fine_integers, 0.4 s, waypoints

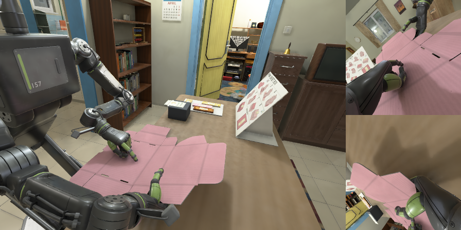R 595 -116 840, -10 99 -3, 31 0 -95, 47, tips 15 16 124, 21 77 125, 4 79 126, -12 80 122, -28 80 109. L 380 11 755, 38 -4 -92, -92 6 -38, 0, tips 33 -78 94, 29 -114 119, 5 -40 64, -9 -38 59, -22 -38 55. Base. Camera 711 -452 1240, -25 86 -45, 95 31 5
59498,-11589,84026,-15685,-3315,-1711,4726,1501,1573,12420,2064,7742,12522,393,7856,12551,-1250,7951,12182,-2788,8025,10875,37994,1092,75460,-19501,20849,-4257,0,3287,-7800,9392,2878,-11417,11944,531,-4014,6367,-949,-3799,5865,-2196,-3792,5483,0,0,0

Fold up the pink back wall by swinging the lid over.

58840,-11578,84652,-15255,-4113,-2480,4510,1519,1638,12437,2165,7546,12522,393,7556,12551,-1254,7633,12090,-2788,8029,10873,37920,1180,74570,-19579,21060,-3813,0,3287,-7788,9398,2894,-10209,12375,534,-4015,6358,-949,-3803,5856,-2183,-3801,5488,4,-7,1
